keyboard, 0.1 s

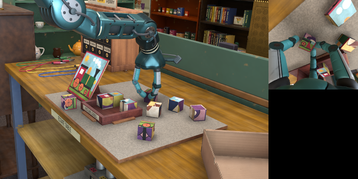R 63 360 1012, 0 100 0, -45 0 -89, 38, tips 0 -54 153, 12 7 152, -12 7 152. Base. Camera 406, 1 33 95, 100 -4 0

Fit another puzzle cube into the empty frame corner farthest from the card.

> x7
